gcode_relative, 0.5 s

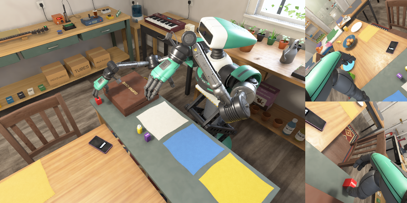R 706 -336 910, 5 -25 -97, 98 18 0, 53, tips 15 13 125, 24 81 125, 6 81 126, -10 40 66, -21 39 59. L 534 174 1244, 0 -1 -100, -100 0 0, 96, tips 15 12 123, 21 -106 124, 4 -106 125, -13 -107 122, -28 -104 102. Base. Camera 807 680 1717, -31 -66 -68, -89 46 -4

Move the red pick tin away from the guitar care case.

T1 G91 G1 X24.6 Y-59.5 Z-25.3 A-2.0 B-0.5 C0.0 S53.6
